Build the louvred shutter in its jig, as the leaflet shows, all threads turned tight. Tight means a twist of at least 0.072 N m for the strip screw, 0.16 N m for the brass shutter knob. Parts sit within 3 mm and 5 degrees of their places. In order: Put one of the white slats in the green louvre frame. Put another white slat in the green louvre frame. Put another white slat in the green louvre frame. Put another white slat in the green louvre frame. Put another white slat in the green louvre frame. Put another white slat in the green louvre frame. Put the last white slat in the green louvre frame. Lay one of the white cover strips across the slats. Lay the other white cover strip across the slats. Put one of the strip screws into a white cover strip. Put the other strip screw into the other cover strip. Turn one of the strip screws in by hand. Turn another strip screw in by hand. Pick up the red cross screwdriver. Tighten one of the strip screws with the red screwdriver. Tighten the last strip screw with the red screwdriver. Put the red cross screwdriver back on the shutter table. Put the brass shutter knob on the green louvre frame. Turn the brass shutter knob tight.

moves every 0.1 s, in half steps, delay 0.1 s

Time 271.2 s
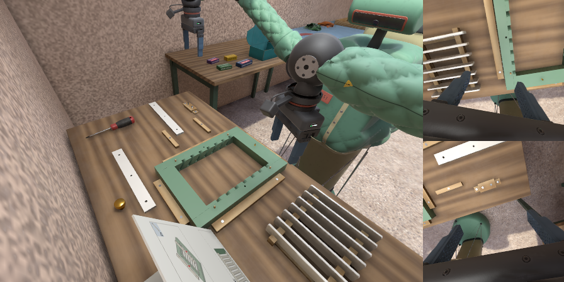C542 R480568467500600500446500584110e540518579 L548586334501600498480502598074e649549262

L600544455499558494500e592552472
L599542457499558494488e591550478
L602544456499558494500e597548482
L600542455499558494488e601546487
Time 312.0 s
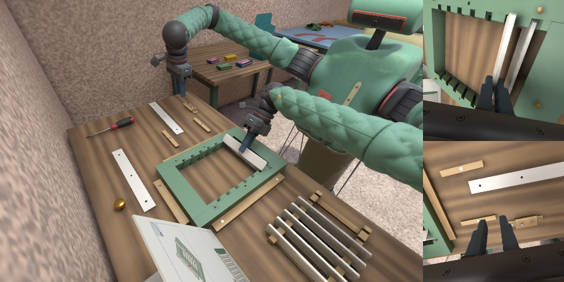C542 R470598426501600499438501578022e501546549 L529623371457582462565557550006e606553281

L497506498503504502500
L494514491503504502500
L492522487503502502500
L488526485
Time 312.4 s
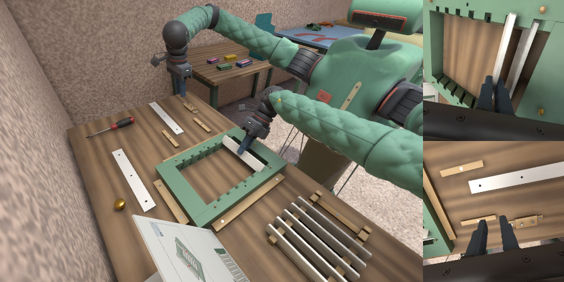C542 R470598426501600499438501578022e501546549 L527626370455582465565557550006e607556279

L489524488
L493514493
L499504497
hold
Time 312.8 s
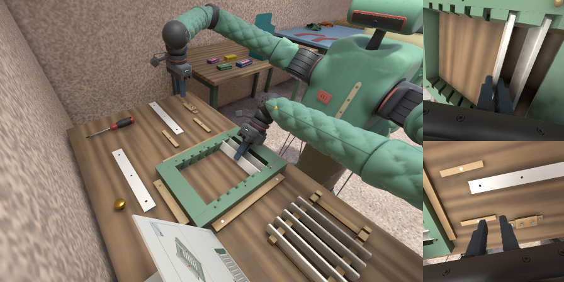C542 R470598426501600499438501578022e501546549 L525630368455582465565557550006e607559278

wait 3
L503496499500500500510
L503496499500500500508
hold
hold
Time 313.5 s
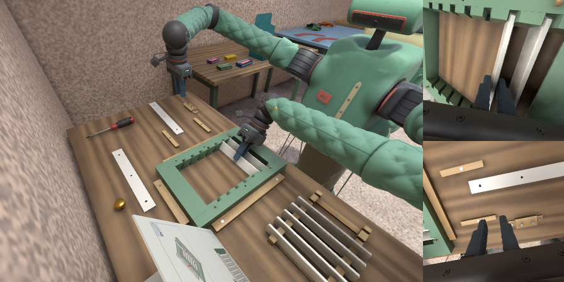C542 R470598426501600499438501578022e501546549 L525630368455582465565557550014e607559278

L513482506
L530454517e502476504
L545440508502500497503e522464495
L557446482505500492500
